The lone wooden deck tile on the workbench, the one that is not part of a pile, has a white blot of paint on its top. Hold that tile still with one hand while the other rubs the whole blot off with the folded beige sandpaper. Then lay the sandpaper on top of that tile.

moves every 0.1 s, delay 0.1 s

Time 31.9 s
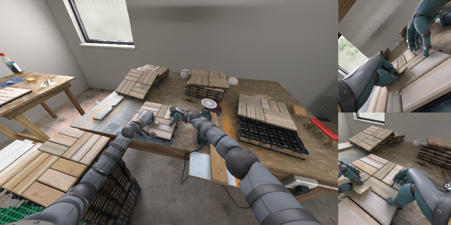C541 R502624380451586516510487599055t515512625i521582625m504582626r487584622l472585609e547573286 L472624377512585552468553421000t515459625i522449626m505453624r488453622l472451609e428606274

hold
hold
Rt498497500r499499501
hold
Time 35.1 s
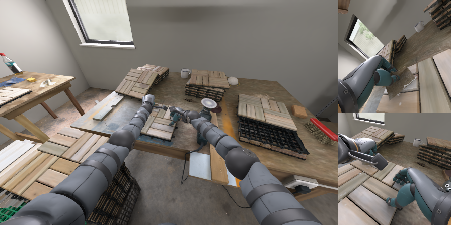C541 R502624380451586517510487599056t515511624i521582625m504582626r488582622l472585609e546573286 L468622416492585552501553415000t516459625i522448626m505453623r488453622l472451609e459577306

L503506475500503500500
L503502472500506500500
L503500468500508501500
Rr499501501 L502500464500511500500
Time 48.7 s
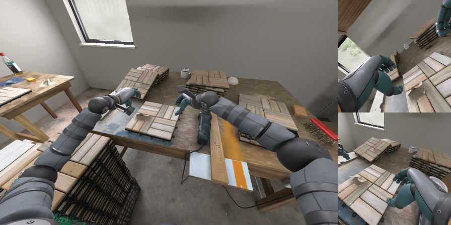C541 R509592369451586516510487599056t515511624i521582625m504582626r487583622l472585609e572558283 L453588377512585551469553421058t515490624i521417625m504417626r487417621l472414609e407584280

R501500496
hold
hold
hold
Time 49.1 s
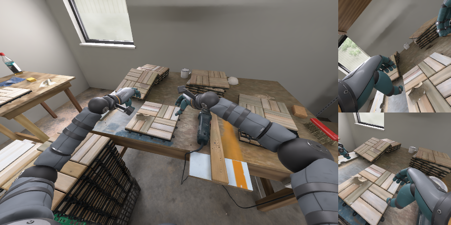C541 R509592368451586516510487599056t515511624i521582625m504582626r487583622l472585609e573558283 L453588377512585552468553421058t515490624i521417625m504417626r487417621l472414609e407584280

hold
hold
hold
hold
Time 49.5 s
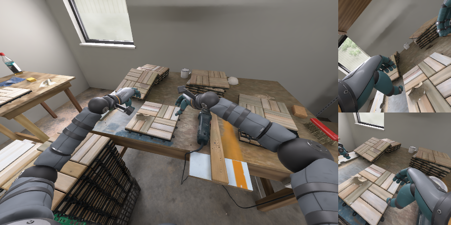C541 R509592368451586516510487599056t515511624i521582625m504582626r487583622l472585609e573558283 L453588377512585552468553421058t515490624i521417625m504417626r487417621l472414609e407584280

hold
hold
hold
hold
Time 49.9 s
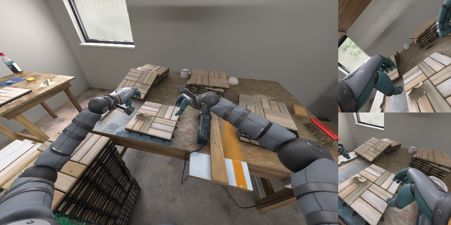C541 R509592368451586516510487599056t515511624i521582625m504582626r487583622l472585609e573558283 L453588377512585552468553421058t515490624i521417625m504417626r487417621l472414609e407584280

hold
hold
hold
hold
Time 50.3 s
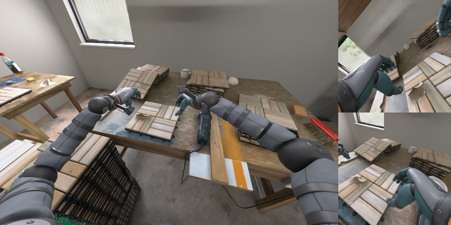C541 R509592368451586516510487599056t515511624i521582625m504582626r487583622l472585609e573558283 L453588377512585552468553421058t515490624i521417625m504417626r487417621l472414609e407584280

done
